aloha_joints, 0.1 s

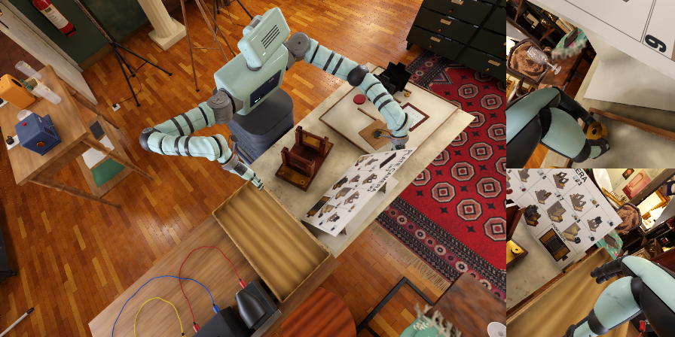R joints 111 120 -73 130 -103 74 -170, 458 -342 254, 0 0 -100, 99 17 0, 81, tips 13 -10 103, 18 89 104, 3 90 105. L joints 79 41 -44 54 86 -65 10, 750 191 18, 0 0 -100, -87 50 0, 10, tips 13 -23 104, 13 -55 105, 6 -37 57. Torso joints 108. Base. Camera 805 -417 1037, -43 13 -89, 64 74 -20
[1.384, 0.708, -0.765, 0.947, 1.507, -1.129, 0.171, 0.13, 0.013, -0.023, 0.104, 0.013, -0.055, 0.105, 0.006, -0.037, 0.057, 1.936, 2.092, -1.277, 2.276, -1.796, 1.295, -2.966, 1.00, 0.013, -0.010, 0.103, 0.018, 0.089, 0.104, 0.003, 0.090, 0.105, 0.108, 0.000, 0.000, 0.000]

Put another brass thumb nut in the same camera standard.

[1.391, 0.715, -0.763, 0.956, 1.513, -1.144, 0.181, 0.00, 0.014, -0.036, 0.101, 0.015, -0.042, 0.102, 0.006, -0.037, 0.055, 1.936, 2.093, -1.277, 2.276, -1.796, 1.295, -2.966, 1.00, 0.013, -0.010, 0.103, 0.018, 0.089, 0.104, 0.003, 0.090, 0.105, 0.108, 0.000, 0.000, 0.000]
